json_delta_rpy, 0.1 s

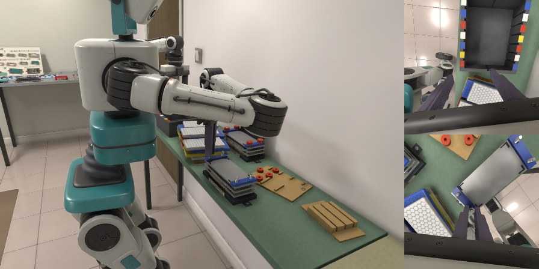R 321 -72 94, 0 0 -100, -69 -73 0, 14. L 301 335 177, 0 0 -100, 94 35 0, 91. Base. Camera 2 -863 500, 32 87 -37, 94 -33 2

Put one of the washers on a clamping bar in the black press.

{"right": {"position": {"x": -0.2, "y": -0.4, "z": -2.2}, "grip": 0.10}}
